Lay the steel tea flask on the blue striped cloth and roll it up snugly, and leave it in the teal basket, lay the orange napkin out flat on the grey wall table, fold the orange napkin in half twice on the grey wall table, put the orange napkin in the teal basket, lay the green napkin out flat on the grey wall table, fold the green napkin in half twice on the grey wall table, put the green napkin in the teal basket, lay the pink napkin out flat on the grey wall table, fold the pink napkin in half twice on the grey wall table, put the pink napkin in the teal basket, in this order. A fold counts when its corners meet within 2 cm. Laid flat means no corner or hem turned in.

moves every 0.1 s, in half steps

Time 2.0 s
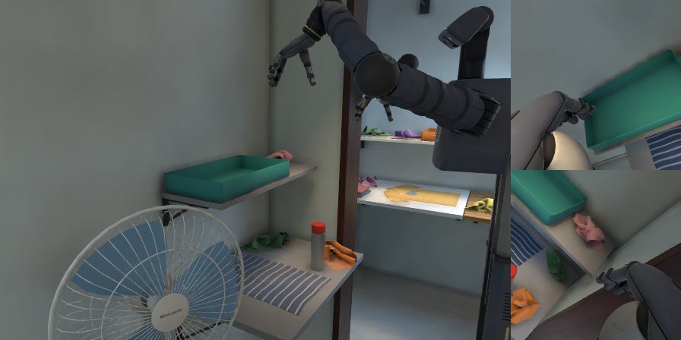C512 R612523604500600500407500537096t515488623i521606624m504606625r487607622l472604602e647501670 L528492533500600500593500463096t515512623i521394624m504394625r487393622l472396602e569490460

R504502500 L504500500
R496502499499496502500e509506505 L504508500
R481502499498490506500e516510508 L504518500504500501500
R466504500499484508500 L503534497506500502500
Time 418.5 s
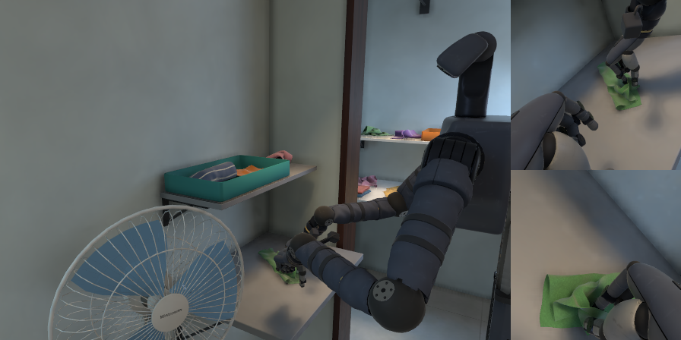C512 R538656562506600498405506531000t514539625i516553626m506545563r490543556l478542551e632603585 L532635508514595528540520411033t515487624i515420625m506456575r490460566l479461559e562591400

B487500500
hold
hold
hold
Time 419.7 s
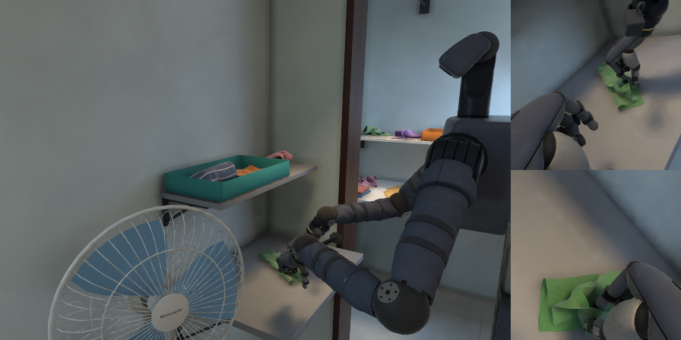C512 R539654562505600499405505531000t514539625i516553626m506545563r490543556l478542551e635603584 L533636507515595528541520411033t515487624i515420625m506456575r490460566l479461559e565591399

R506458502503500508500 L503496503501494492500
R508448501503500510500 L505494504502492490500
R511442500502502511500 L504492506502490490500
R510442502504502512500 L504492506502490490500
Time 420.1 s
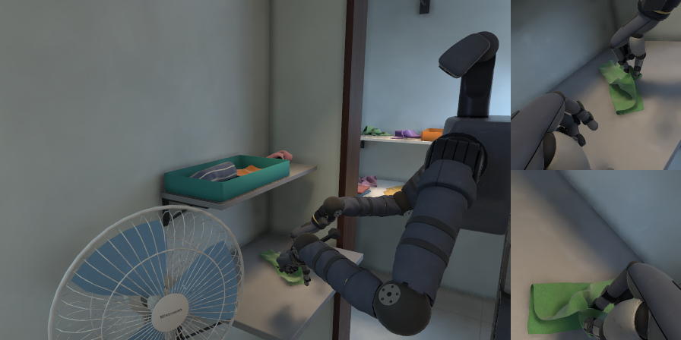C512 R540643562497600501405497532000t514539625i516553626m506545563r490543556l478542551e639602587 L534634509520593531548518414033t515487624i515420625m506456575r490460566l479461559e566592399

R511442500505500510500 L504494506502492490500
R510442502505500510500 L504494506502492490500
R510444502505500510500e508490518 L506492507502490490500
R513444501505500510500e508490518 L506492507502490488500
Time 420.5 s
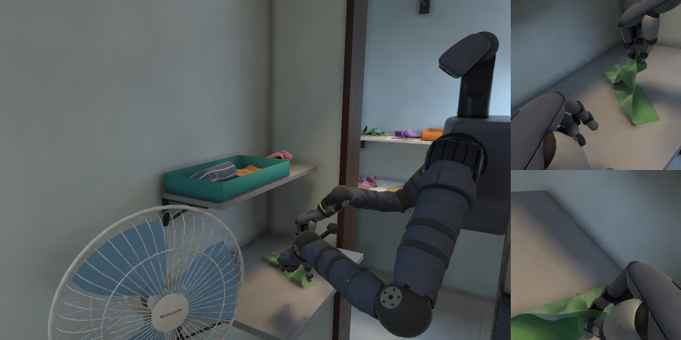C512 R542630563488599505406488532000t514539625i516553626m506545563r490543556l478542551e641601590 L535633510526591534556515418033t515487624i515420625m506456575r490460566l479461559e567594400

R513442501504500512500e509492514 L505492508502492488500
R513444501504502512500e510494513 L505492508502492490500
R514444501504502512500 L505492508504490491500
R515444499505502515500 L505492510504490489500
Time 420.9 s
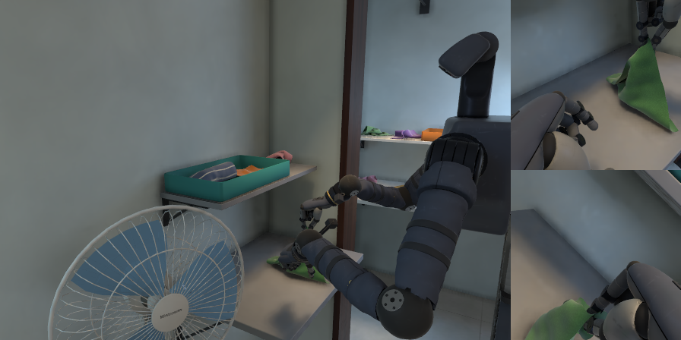C512 R545617563478597508408477532000t514539625i516552626m506545563r490543556l478542551e644599593 L536631512531587538562512423033t515487624i515420625m506456575r490460566l479461559e568596401

R517444500505502515500 L504490512504490489500
R519446501505502515500 L504490512504490489500
R519446501507502516500 L506492513504492489500
R520446499505502515500 L506492513504492489500
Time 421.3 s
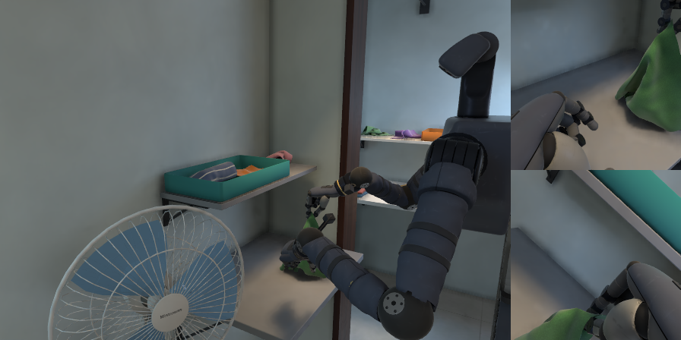C512 R549605563467594512412465532000t514539625i516552626m506545563r490543556l478542551e646599595 L537629515535583543568508428033t515487624i515420625m506456575r490460566l479461559e569598403

R519444501505502515500 L504490512505490491500
R517444500506502513500e499488513 L506490513505490491500
R515444499506502513500 L506492513504492489500
R513444501506502513500 L506494513504494489500
